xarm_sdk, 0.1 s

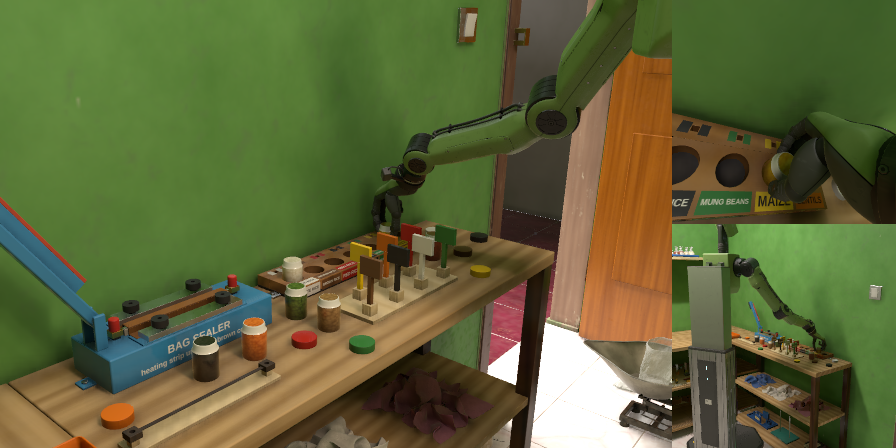R 499 -513 850, 0 0 -100, 59 -81 0, 36, tips 16 20 124, 24 71 125, 7 71 125, -10 43 56. Base. Camera 324 908 1320, 19 -93 -30, -98 -21 1
arm.set_servo_cartesian([499.0, -512.7, 850.5, 180.0, -0.1, 36.3])
arm.set_gripper_position(321)
arm.move_thumb(15.9, 19.7, 124.5)
arm.move_index(23.8, 70.9, 125.3)
arm.move_middle(6.6, 71.0, 125.4)
arm.move_ring(-10.2, 43.4, 55.6)
base.move(0.0, 0.0, 0.0)

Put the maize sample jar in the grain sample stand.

arm.set_servo_cartesian([498.9, -512.6, 851.0, 180.0, -0.1, 36.3])
arm.set_gripper_position(371)
arm.move_thumb(15.9, 16.2, 124.4)
arm.move_index(23.7, 74.4, 125.2)
arm.move_middle(6.6, 74.5, 125.3)
arm.move_ring(-10.1, 43.4, 55.5)
